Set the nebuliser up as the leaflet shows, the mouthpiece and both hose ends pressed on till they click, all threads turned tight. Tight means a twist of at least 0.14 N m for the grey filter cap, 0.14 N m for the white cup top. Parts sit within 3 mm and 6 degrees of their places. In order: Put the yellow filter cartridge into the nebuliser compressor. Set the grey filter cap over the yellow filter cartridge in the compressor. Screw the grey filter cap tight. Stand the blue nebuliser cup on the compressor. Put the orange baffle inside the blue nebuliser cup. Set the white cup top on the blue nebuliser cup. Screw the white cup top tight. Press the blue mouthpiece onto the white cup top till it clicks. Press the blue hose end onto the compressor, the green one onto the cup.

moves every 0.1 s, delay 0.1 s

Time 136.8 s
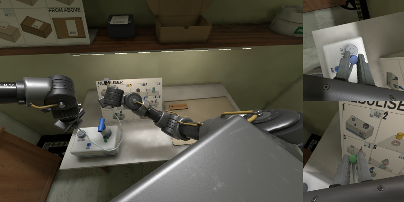C550 R439632363457571555579501561015e529629317 L406633321460590516537500593015e395534282 E469550

hold
R500500500
hold
hold
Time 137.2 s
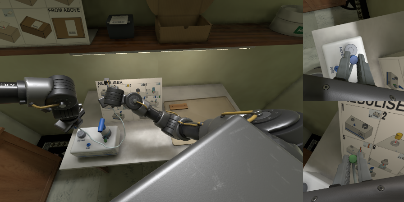C550 R439632363457571555579501561015e529629317 L406633321460590516537500593015e395534282 E469550

hold
R504502493 L502504497500503500500
R508504484500499499500 L504510494500507500500
R512507475500498499500 L505518490500512500500
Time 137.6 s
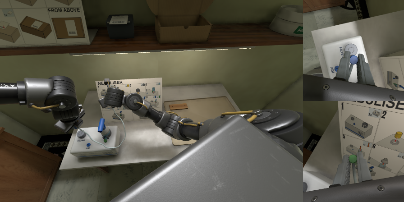C550 R441633360457572555579500562015e531630316 L406635320461590518541500591015e394535282 E469550

R513508470499497499500 L506523487500516500500
R516511462 L507525485500518500500
R518511458499498499500 L510525485500518500500
R520511457 L512522486500516500500
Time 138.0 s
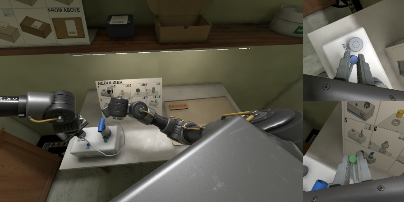C550 R446636349456572553577500564015e536634313 L409643316465590525558500581015e392540281 E469550

R520510458499498500500 L513520487500515500500
R519508462499497499500 L512516490500514500500
R517506467498497499500 L511513491500512499500
R514504472499497499500 L508510493500509499500
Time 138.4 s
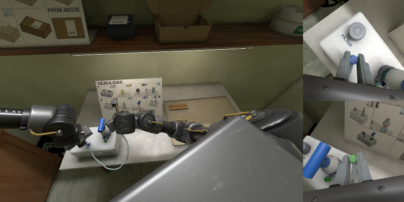C550 R454640331455573551575500567015e546637311 L414651311471590532575500566015e389547280 E469550

R512504476499498499500 L505508495500506500500
R510503482499498499500 L503505498500504500500
R508503486 L502503499
R505502492
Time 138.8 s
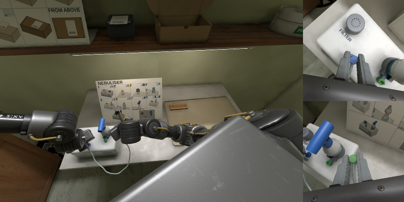C550 R458641324454574549573500568015e549638309 L415653310474590534579500562015e388549280 E469550

R501500497
L500500500
hold
hold
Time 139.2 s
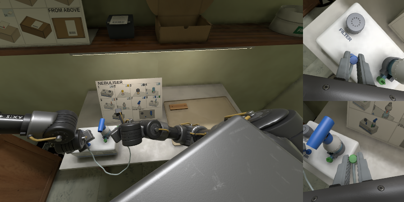C550 R459641323454574549573500568015e550638309 L415654309474590534579500562015e388550279 E469550

hold
hold
hold
hold
L500501500
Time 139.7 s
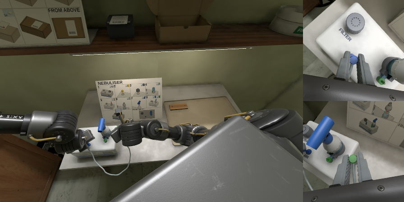C550 R459641323454574549573500568015e550638309 L415654309474590534579500562015e388550280 E469550

L500502499
L499504499
L499505499
L500505500
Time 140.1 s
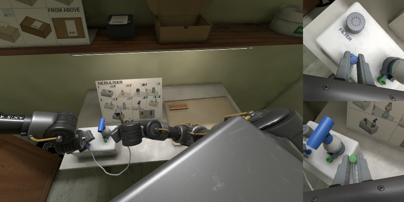C550 R459641323454574549573500568015e550638309 L415655309474590534579500562015e388551279 E469550

L500505500
L500505500
L500505500
L500506500
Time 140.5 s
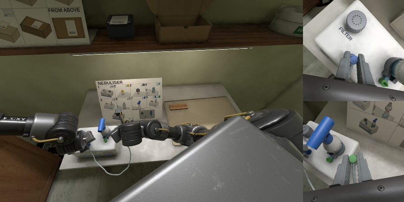C550 R459641323454574549573500568015e550638309 L415657309474590534579500562015e388553280 E469550

L500507500
L500508500
L500508500
L500509500
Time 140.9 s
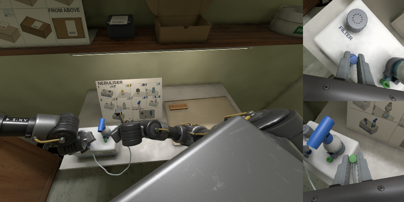C550 R459641323454574549573500568015e550638309 L415658310473590534579500562015e388554280 E469550

L500510500
L500509500
L500500501500500500500
hold
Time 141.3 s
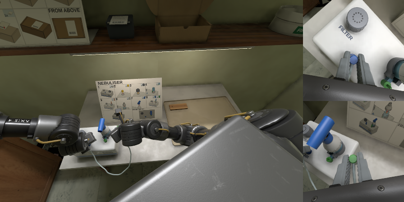C550 R458641323454574549573500568015e549638310 L415659310473590535579500562015e388555280 E469550

hold
L500501500
hold
hold
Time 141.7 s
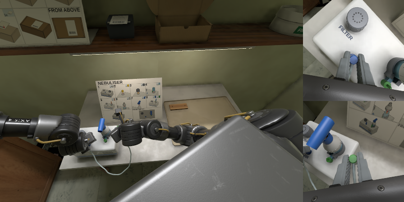C550 R459641323454574549573500568015e550638309 L415659309473590534579500562015e388555280 E469550

L500501500499500500515
hold
hold
hold
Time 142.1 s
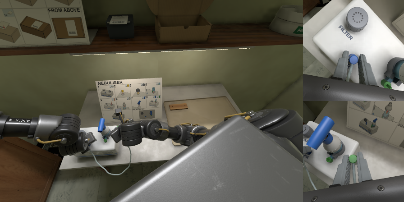C550 R459641323454574549573500568015e550638309 L415659309473590534579500562030e389555280 E469550

L500497500
L500489500
R499501499 L499480499501500500500
R495503497 L493473497501499500500
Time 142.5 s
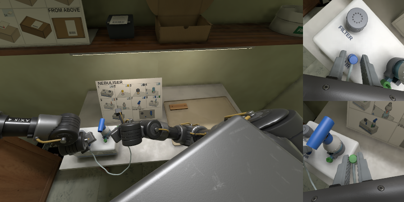C550 R459641323454574549573500568015e550638309 L415657309473590534579500562030e388552280 E469550

R489506494 L484473494501498500500
R482510491500499500500 L470481489500496500500
R476513489 L460490485500494501500
R470513488500502500500 L460492485500494501500
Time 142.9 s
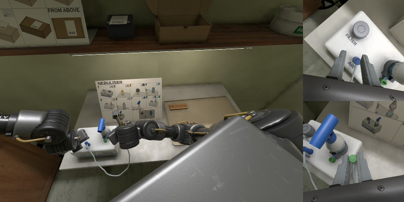C550 R453644320454574549573500569015e544635313 L407648306472590534576500565030e379544272 E469550

R467511487499504500500 L468491489501495500500
R470508488499506500500 L479492493501496500500
R476506490499506500500 L487496495500497501500
R484504493500505500500 L491497495500498501500
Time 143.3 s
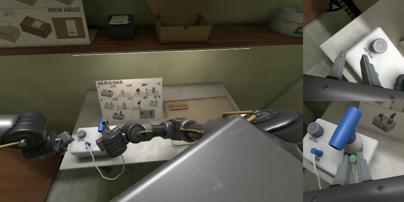C550 R442648316457574551577500564015e531631316 L396645302469589533572499569030e373542266 E469550

R490505496500503500500 L491496496500498500500
R495503498 L494497498500498500500e494501493
hold
hold
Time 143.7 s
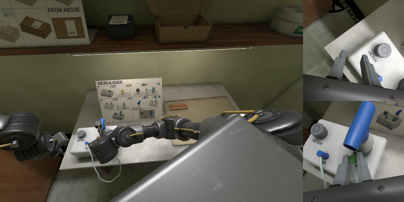C550 R438650315459574553579500561015e527629316 L393644301468589532570500571030e371542263 E469550

hold
L501500500
hold
hold
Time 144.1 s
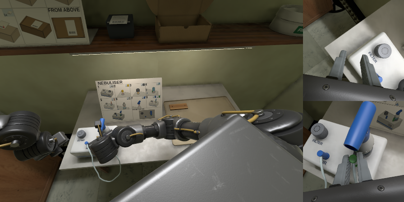C550 R438650314459574553579500561015e527629316 L393644301468589532570500571030e371542263 E469550

hold
R500502499
R500503498
R500504498
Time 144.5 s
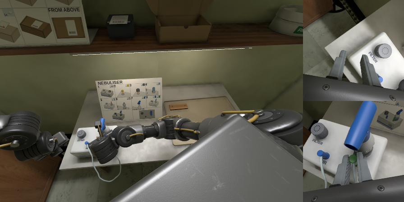C550 R438650314459574553579500561015e527629317 L393644301468589532570500571030e371542263 E469550

R500505499
R500506500
R500506500
R500505500
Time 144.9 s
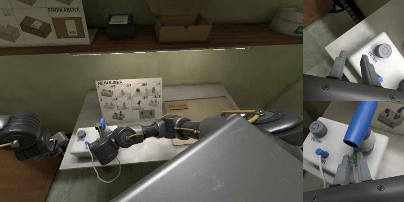C550 R438652314459574553579500561015e527629318 L393644301468589532570500571030e371542263 E469550

R500505500
R500506500
R500507500
R500507500
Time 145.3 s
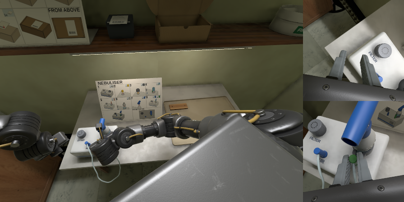C550 R437654314459574553579500561015e527628319 L393644301468589532570500571030e371542263 E469550

R500508500
R500510500
R500510500
R500508500
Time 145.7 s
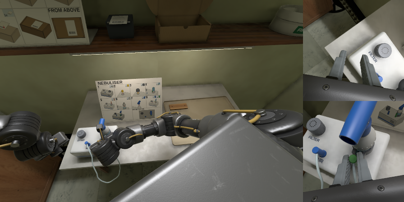C550 R437655314458574553579500561015e527627320 L393644301468589532570500571030e371542263 E469550

R500507500
hold
hold
R500504500499500499510
R501500500500500500507
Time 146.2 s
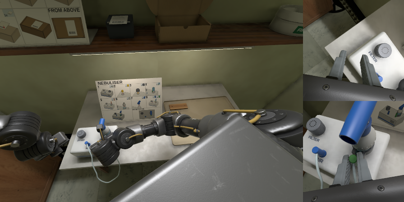C550 R437655314458573554579500561015e527627321 L393644301468589532570500571030e371542263 E469550

R501493500
R500483501
R503476501500499500500
R507475502501497500500
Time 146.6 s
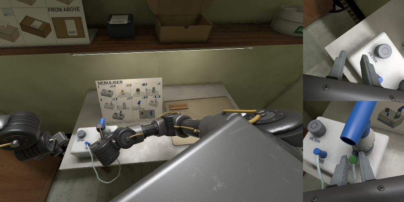C550 R438651314458573554579500561022e527628318 L393644301468589532570500571030e371542263 E469550

R515488507502494501500
R523503512502490502500
R527505516502489503500
R526497515502489503500
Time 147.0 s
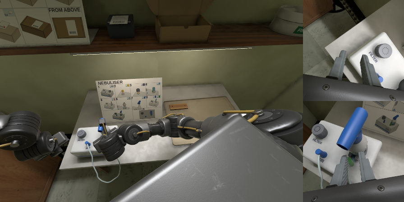C550 R443648317453572552574500567022e535629320 L393644301468589532570500571030e371542263 E469550

R522493512502490502500
R519494508502491502500
R514496506502494501500
R511497506501496501500
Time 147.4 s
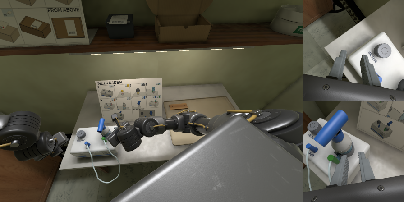C550 R453646322443569546563500578022e553629325 L393644301468589532570500571030e371542263 E469550

R506499504500497501500
R503499502
hold
hold
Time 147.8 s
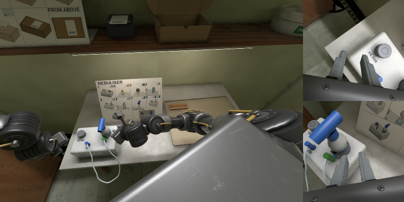C550 R455645323441568544560501580022e556629324 L393644301468589532570500571030e371542263 E469550

hold
hold
hold
hold
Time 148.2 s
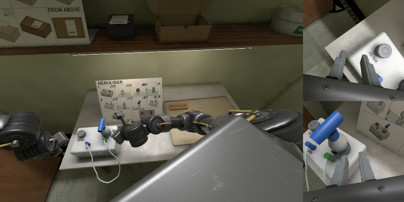C550 R455645323441568544560500580022e556629324 L393644301468589532570500571030e371542263 E469550

hold
hold
hold
hold
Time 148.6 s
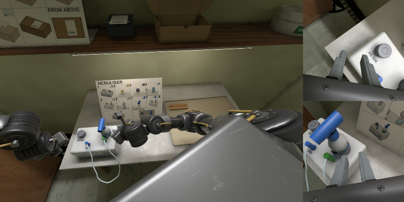C550 R455645323441568544560500580022e556629324 L393644301468589532570500571030e371542263 E469550

hold
hold
hold
hold
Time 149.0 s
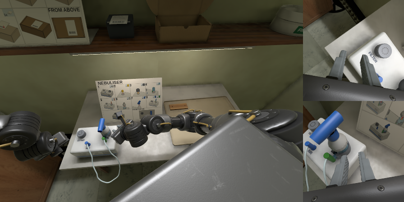C550 R455645323441568544560500580022e556629324 L393644301468589532570500571030e371542263 E469550

done
